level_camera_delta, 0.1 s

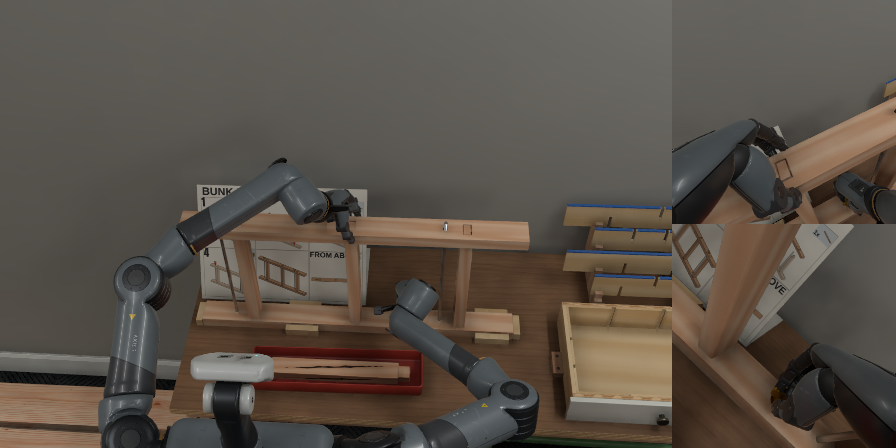R 90 1645 1225, 0 100 0, -4 0 100, 8, tips 17 34 123, 25 59 124, 6 59 125, -13 40 64. L -31 1337 1231, 31 95 -4, -10 -1 -100, 51, tips 17 -18 124, 27 -85 125, 6 -85 124, -14 -43 56. Base. Camera 1692, -3 73 68, 100 5 0

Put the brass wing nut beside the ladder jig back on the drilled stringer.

R500488499500501499492t500505499i500498499m500496499r500500499 L500499500500500500485t504469492i502515499m497517497r500500500 B500500500
